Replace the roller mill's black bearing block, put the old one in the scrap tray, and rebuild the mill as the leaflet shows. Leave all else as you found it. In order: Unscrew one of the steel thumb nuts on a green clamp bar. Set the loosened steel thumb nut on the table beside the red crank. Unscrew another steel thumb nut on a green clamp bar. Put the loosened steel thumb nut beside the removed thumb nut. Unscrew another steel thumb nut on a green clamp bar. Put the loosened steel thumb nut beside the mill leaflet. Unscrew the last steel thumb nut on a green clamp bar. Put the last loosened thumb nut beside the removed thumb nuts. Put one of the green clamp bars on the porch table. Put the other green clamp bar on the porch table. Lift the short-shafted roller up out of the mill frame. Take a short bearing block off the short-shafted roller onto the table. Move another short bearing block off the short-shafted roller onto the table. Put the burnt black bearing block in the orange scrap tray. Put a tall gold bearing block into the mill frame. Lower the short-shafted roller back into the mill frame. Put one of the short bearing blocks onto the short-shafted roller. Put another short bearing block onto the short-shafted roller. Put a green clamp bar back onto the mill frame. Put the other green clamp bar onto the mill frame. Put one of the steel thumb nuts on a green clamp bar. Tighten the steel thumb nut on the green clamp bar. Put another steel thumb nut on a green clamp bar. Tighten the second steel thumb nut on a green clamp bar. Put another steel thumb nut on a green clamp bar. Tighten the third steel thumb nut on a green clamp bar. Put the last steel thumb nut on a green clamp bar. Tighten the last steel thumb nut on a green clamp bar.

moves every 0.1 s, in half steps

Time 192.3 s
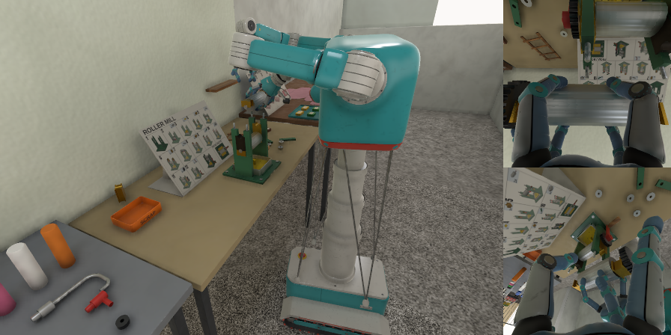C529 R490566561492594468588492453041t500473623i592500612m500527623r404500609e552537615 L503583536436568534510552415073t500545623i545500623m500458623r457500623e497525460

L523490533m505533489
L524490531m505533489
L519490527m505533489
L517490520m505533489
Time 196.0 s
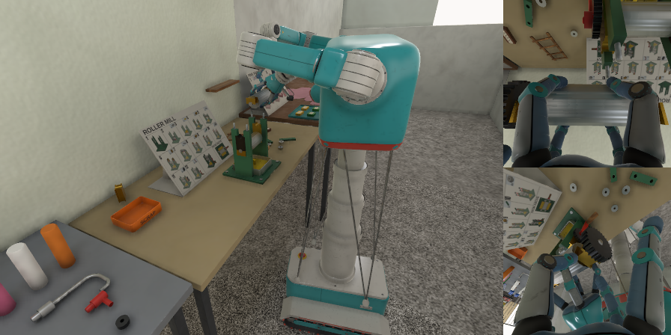C529 R516570562492594468588492453041t500473623i592500612m500527623r404500609e572538626 L507583543436568534510552415073t500544623i545500623m500458623r457500623e503526468

R497518495 Lm507533489
R497520495 Lm507533489
R499518496 Lm507533489
R501516496 Lm507533489
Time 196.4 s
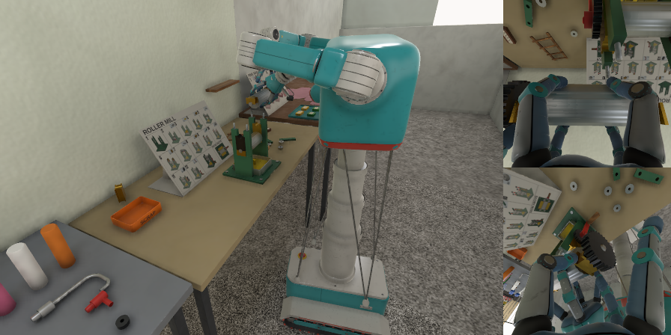C529 R514575561491594467588491453041t500473623i592500612m500527623r404500609e571540626 L507583543436568534510552415073t500544623i545500623m500458623r457500623e503526468

R503514497 Lm507533489
R503512499 Lm507533489
R503510499 Lm507533489
Lm507533489
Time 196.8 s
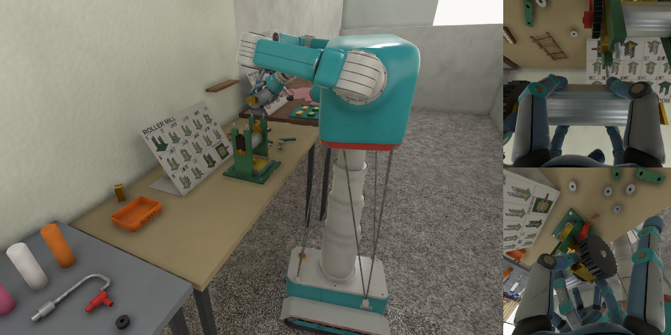C529 R514578561491594467588491453041t500473623i592500612m500527623r404500609e572541626 L507583543436568534510552415073t500544623i545500623m500458623r457500623e503526468

Lm507533489
Rt500505500m500496500 Lm507533489
Rt500511500m500488500 Lm507533489
Rt500504498i504500497m500494498 Lm507533489r529501492
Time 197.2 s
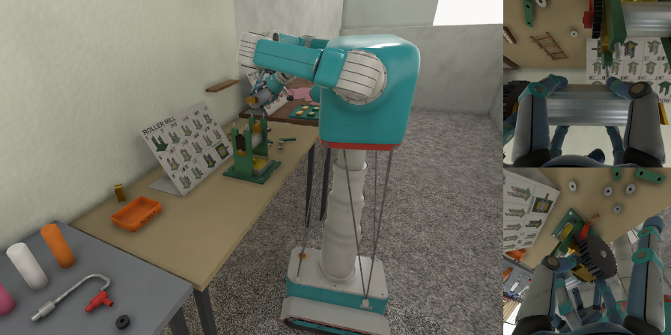C529 R514578561491594467588491453028t500480624i592500612m500521624r404500609e572542626 L507583543436568534510552415073t500544623i545500623m500458623r457500623e503526468

Rt500503500i504500496m500497500 Lm507533489
Rt500503499m500497499 Lm507533489
Rt500508498i501500499m500490497r502500502 Lt501479496m507533489
Rt500511495i495500504m500484493r505500504 Lt501479496m507533489
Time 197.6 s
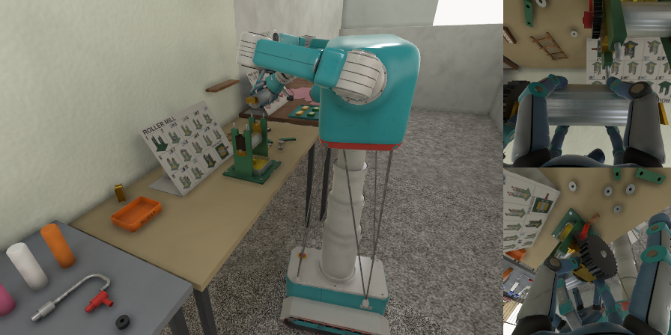C529 R514578561491594467588492453025t500481623i595500609m500519623r405500610e572542626 L507583543436568534510552415073t500544623i545500623m500458623r457500623e503526468

Rt500512495m500483492 Lt501479496m507533489
Rr505500504 Lt501479496m507533489
Ri495500504r505500504 L505492497500500500500m507533488r529501492
Ri494500504r506500504 Lt501479496m507533489
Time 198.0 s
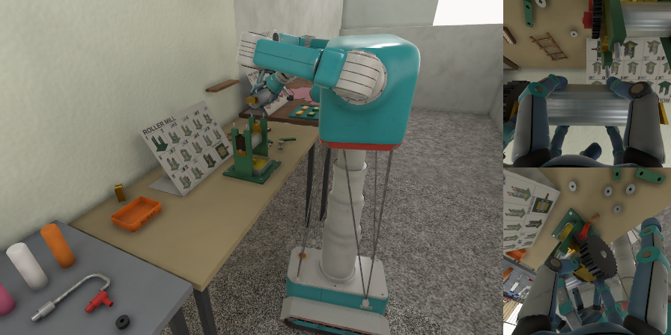C529 R514578561491594467588492453024t500482623i589500614m500519623r411500614e572542626 L507583543436569534510552415073t500545623i545500623m500458623r457500623e503526468

Rr506500504 Lt501479496m508533489
Ri494500504r506500504 Lt501479496m508533489
R503496499i494500503r506500503 Lm508533489
R503486499i494500503r506500503 Lm508533489
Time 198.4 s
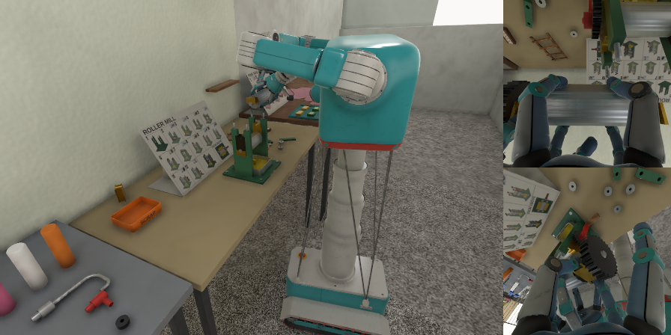C529 R514578561491594467588491453024t500482623i583500618m500519623r417500618e572542626 L507583543436569534510552415073t500545623i545500623m500458623r457500623e503526468

R504476499i494500503r505500503 Lm508533489
R504468499i495500503r505500502 Lm508533489
R504466499 Lm508533489
R503470499 Lm508533489r528501493
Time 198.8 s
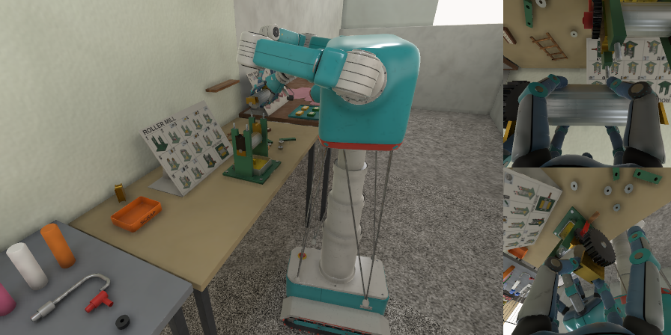C529 R515573562491594467588491453024t500482623i577500622m500519623r424500621e571539626 L507582543436569534510552415073t500545623i545500623m500458623r457500623e503526468

R503476499 Lm508533489r528501493
R503484499 Lm508533489r528501493
Re502492501 Lm508533489r528501493
Lt501479496m508533489r528501493
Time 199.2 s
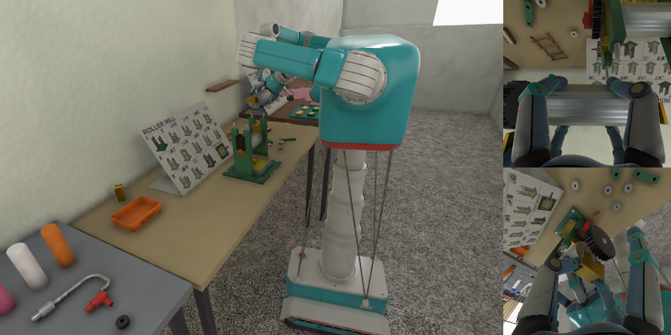C529 R514569562491594467588491453024t500482623i576500622m500519623r425500622e571537626 L507583543436569534510552415073t500545623i545500623m500458623r457500623e503526468

Lt501479496m508533489r528501493
R502496501 Lm508533489r528501493
R492490512 Lm508533489r528501493
R483484528503500499500 Lm508533489r528501493
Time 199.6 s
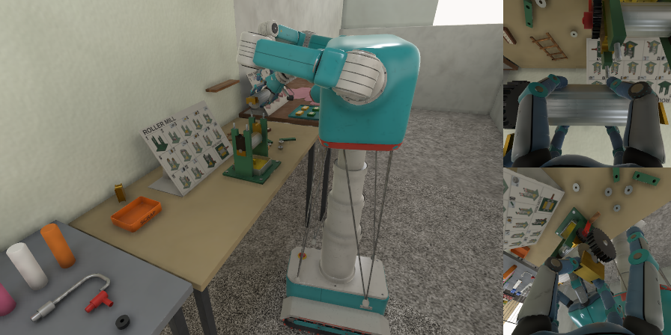C529 R513569564491594467588491453024t500482623i576500622m500519623r425500622e571537626 L507583543436569534510552415073t500545623i545500623m500458623r457500623e503526468

R488484557505498497500 Lm508533489r528501493
R499490582507498498500 Lm508533489r528501493
R507510595509500499500 Lm508533489r528501493
R510536585509500497500 Lm508533489r528501493
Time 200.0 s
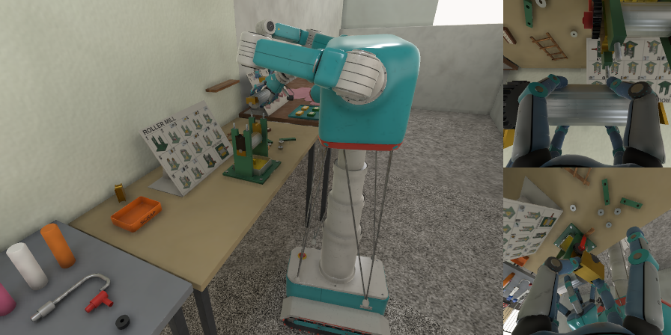C529 R512568579493595471588492453024t500482623i576500622m500519623r425500622e577535628 L507582543436569534510552415073t500545623i545500623m500458623r457500623e503526468

R495568549509500497500 Lm508533489r528501493
R477592512508500496500 Lm508533489r528501493
R468602490508500496500 Lm508533489r528501493
R466602483507500498500 Lm508533489r528501493
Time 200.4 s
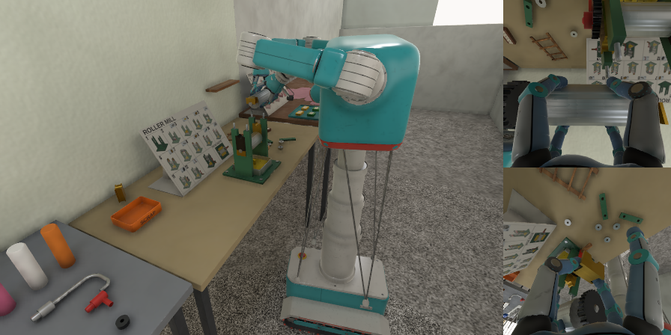C529 R508590585497597477588492453024t500482623i576500622m500519623r425500622e575543628 L507583543436569534510552415073t500545623i545500623m500458623r457500623e503526468

R468602481507500498500 Lt501479495i464501488m509533489r528501493
R468602481507500498500 Lt501479495i464501488m509533489r527501493
R468602481507500498500 Li464501488m509533489r527501493
R469602484509500499500 Lt501479496m509533489r527501493
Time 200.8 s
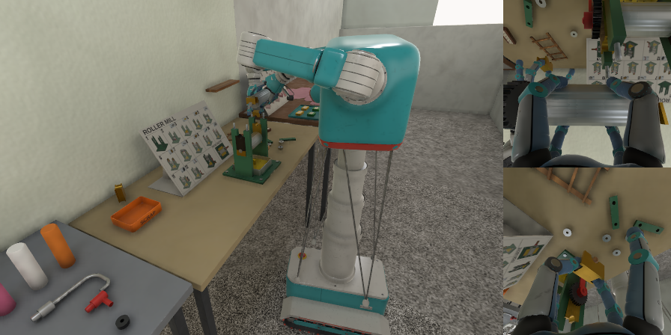C529 R501613581499598482588492453024t500482623i576500622m500519623r425500622e566555623 L507583543436569534510552415073t500544623i545500623m500458623r457500623e503526468

R475604486509500499500 Lt501479496m509533489r527501493
R480606489507500498500 Li464501488m509533489r527501493
R488600492506500500500 Li464501488m509533489r527501493
R495596496506500500500 Lt501479495i464501488m509533489r527501493
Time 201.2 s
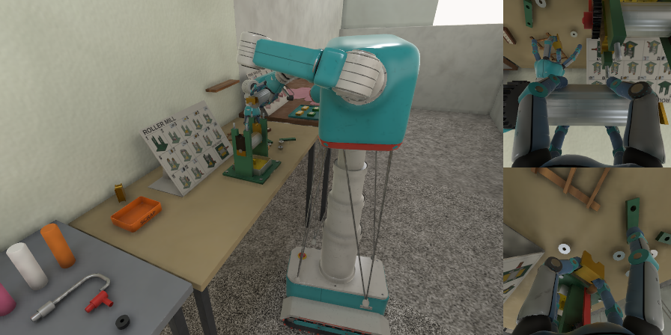C529 R497636580501599487588493453024t500482623i576500622m500519623r425500622e560566616 L507583543436569534510552415073t500545623i545500623m500458623r457500623e503526468

R499580497504500499500 Lt501479495i464501488m509533489r527501493
R501560498504500499500 Li464501488m509533489r527501493
R502542501 Lt501479496i464501488m509533489r527501493
R502528501 Lt501479496i464501488m509533489r527501493
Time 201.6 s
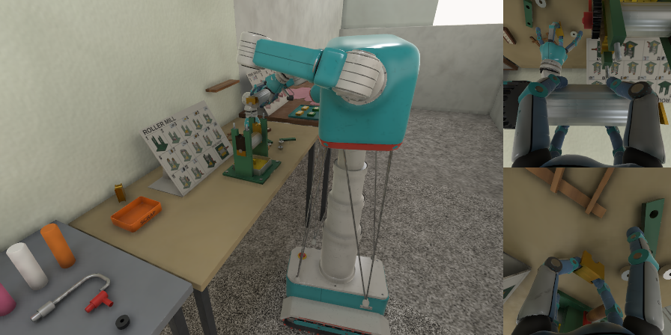C529 R497648580502599490588493453024t500482623i576500622m500519623r425500622e559573612 L507583543436569534510552415073t500544623i545500623m500458623r457500623e503526468

R503514499 Li464501488m509533489r527501493
Lt501479495i464501488m509533489r527501493
Lt501479495i464501488m509533489r527501493
Lt501479495i464501488m509533489r527501493
Lt501479496i464501488m509533489r527501493
Lt501479496i464501488m509533489r527501493
Lt501479496i464501489m509533489r527501494
R500494500 Lt501479495i464501488m509533489r527501493
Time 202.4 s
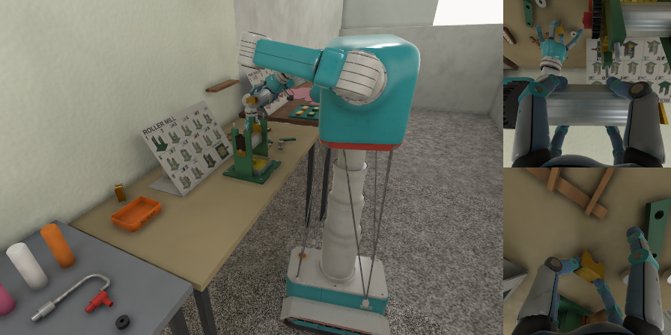C529 R497651580502599490588493453024t500482623i576500622m500519623r425500622e559574611 L507583543436569534510552415073t500545623i545500623m500458623r457500623e503526468

Lt501479495i464501488m509533489r527501493
Lt501479495i464501488m509533489r527501493
Li464501488m509533489r527501493
Lt501479496i464501489m509533489r527501494
R503498499 Lt501479496i464501489m509533489r526501494
R503502499 Li464501488m509533489r526501493
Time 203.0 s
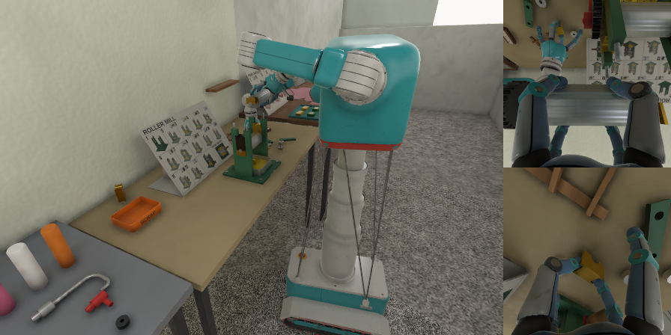C529 R496650580502599490588494453024t500482623i576500622m500519623r425500622e558574611 L507583543436569534510552415073t500544623i545500623m500458623r457500623e503526468

R503504499 Lt501479495i464501488m509533489r526501493
R503504499 Lt501479495i464501488m510533489r526501493
R503504499 Lt501479495i464501488m510533489r526501493
R503504499 Li464501488m510533489r526501493
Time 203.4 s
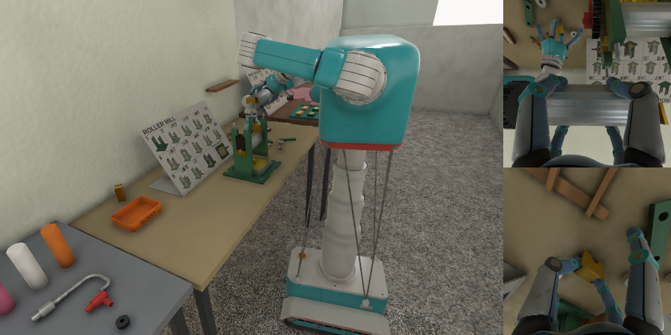C529 R496652580502599490588493453024t500482623i576500622m500519623r425500622e558575611 L507583543436569534510552415073t500544623i545500623m500458623r457500623e503526468

R503504499 Lt501479496i464501489m510533489r526501494
R503504499 Lt501479496i464501489m510533489r526501494
R503496499 Lt501479495i464501488m510533489r526501493
Lt501479495i464501488m510533489r526501493
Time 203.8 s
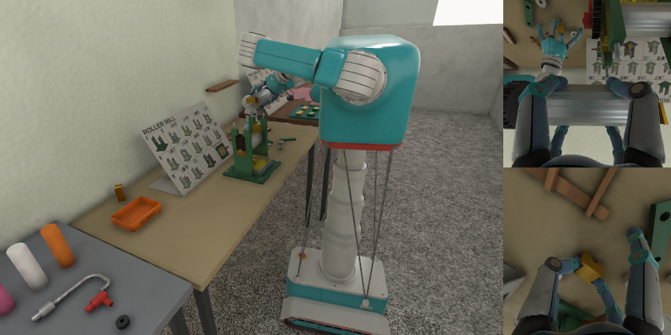C529 R496652580502599490588493453024t500482623i576500622m500519623r425500622e558575611 L507583543436569534510552415073t500544623i545500623m500458623r457500623e503526468

Lt501479496i464501488m510533489r526501494
Lt501479496i464501488m510533489r526501494
Rt500512494m500485493 Lt501479496i464501488m510533489r526501494
Lt501479496i464501488m510533489r526501494
Rt500508496m500490496 Lt501479496i464501488m510533489r526501494
Rt500502499m500497499 Lt501479496i464501488m510533489r526501494
Rt500499500m500501500 Lt501479496i464501489m510532489r526501494
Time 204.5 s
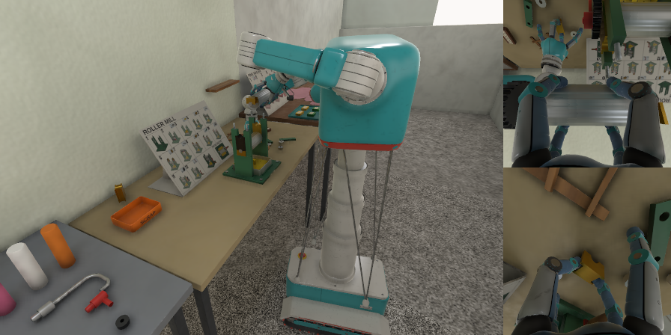C529 R496652580502599490588493453025t500481623i576500622m500519623r425500622e558575611 L507583543436569534510552415073t500544623i545500623m500458623r457500623e503526468

Rt500498500m500502500 Lt501479495i464501488m510532489r526501494
Rt500497500m500503500 Lt501479495i464501488m510532489r526501494
Rt500494500i503500499m500505500r497500499 Lt501479495i464501488m510533489r526501494
Rt500493500i511500494m500506500r490500495 Lt501479496i464501488m510533489r526501494
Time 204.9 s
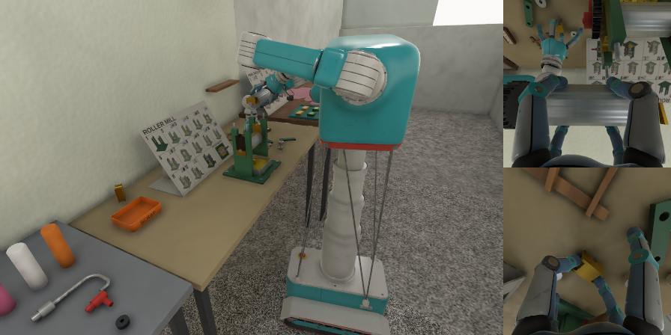C529 R496652580502599490588494453032t500477623i576500622m500523623r424500621e558575611 L507583543436569534510552415073t500544623i545500623m500458623r457500623e503526468

Ri515500491r485500492 Lt501479496i464501488m510533489r526501494
Rr486500492 Lt501479496i464501488m510532489r526501494
Ri508500494r489500492 Lt501479495i464501488m510532489r525501494
Ri505500496 Lt501479495i464501488m510532489r525501494
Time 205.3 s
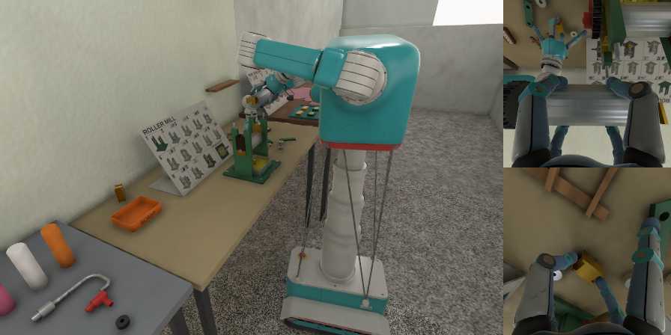C529 R496652580502599490588494453042t500472623i592500613m500527623r408500612e558575611 L507583543436569534510552415073t500544623i545500623m500458623r457500623e503526468

Ri505500495 Lt501479495i464501488m510532489r525501494
Ri506500495r497500497 Lt501479496i464501488m510532489r525501494
Ri503500497 Lt501479496i464501488m510532489r525501494
Ri503500497r498500498 Lt501479496i464501488m510532489r525501494
R503492499r496500496 Lt501479495i464501488m510532489r525501494
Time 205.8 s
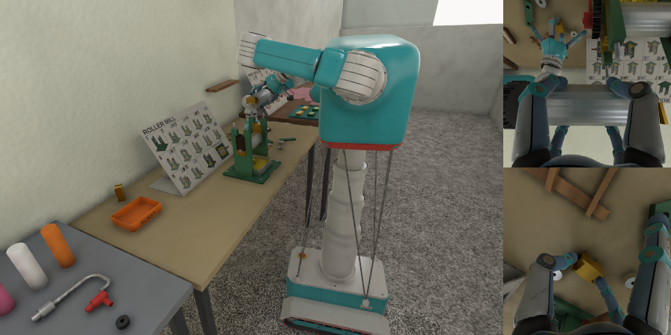C529 R496652580502599490588493453042t500472623i595500610m500527623r408500613e558575611 L507583543436569534510552415073t500544623i545500623m500458623r457500623e503526468

R503474499 Lt501479495i464501488m510532489r525501494
R503450499 Lt501479495i464501488m510532489r525501494
R503422499503500497500 Lt501479496i464501488m510532489r525501494
R504402499508498496500t500501500 Lt501479496i464501488m510532489r525501494
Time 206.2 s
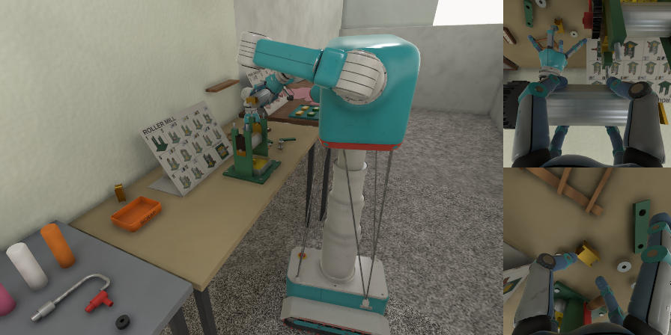C529 R496643580503600491588493452042t500472623i596500609m500527623r408500612e558570613 L507583543436569534510552415073t500544623i545500623m500458623r457500623e503526468

R506390502508498496500 Lt501479496i464501488m510532489r525501494
R510386503508500496500 Lt501479495i464501488m510532489r525501494
R513386504508500494500 Lt501479495i464501488m510532489r525501494
R515388505508498494500 Lt501479495i464501488m510532489r525501494
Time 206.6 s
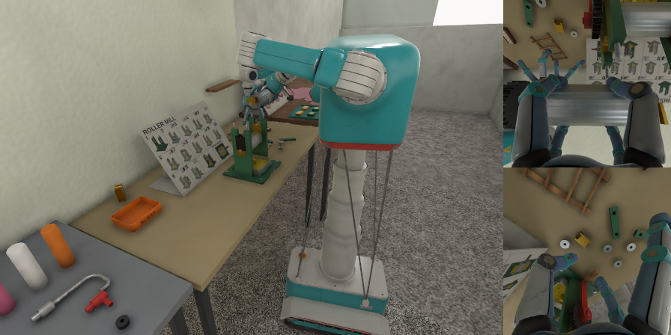C529 R498616581506600497588493453041t500473623i596500608m500527623r408500612e557558617 L507583543436569534510552415073t500544623i545500623m500458623r457500623e503526468

R517386506508498494500 Lt501479496i464501488m510532489r525501494
R519388506508500496500 Lt501479496i464501488m510532489r525501494
R518388508508500496500 Lt501479496i464501488m510532489r525501494
R518388508508500494500e499428504 Lt501479495i464501488m510532489r525501494
